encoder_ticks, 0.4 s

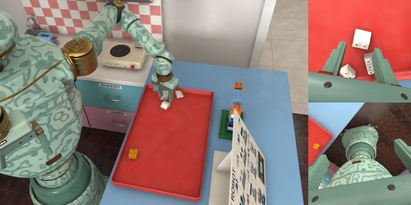R joints 143 23 -94 93 -94 126 -152, 403 -78 473, 0 0 -100, 0 -100 0, 110. L joints 96 127 -116 125 -128 77 -99, 173 533 67, 1 1 -100, -98 -20 -1, 44. Torso joints 285. Base. Camera 828 -48 964, -54 42 -73, 66 75 -6
3673,2311,984,3102,978,3485,315,110,3144,3495,731,3469,595,2925,920,44,285,0,0,2048

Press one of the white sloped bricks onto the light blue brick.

3674,2310,984,3100,978,3487,313,110,3145,3494,713,3466,592,2909,928,44,284,0,0,2048
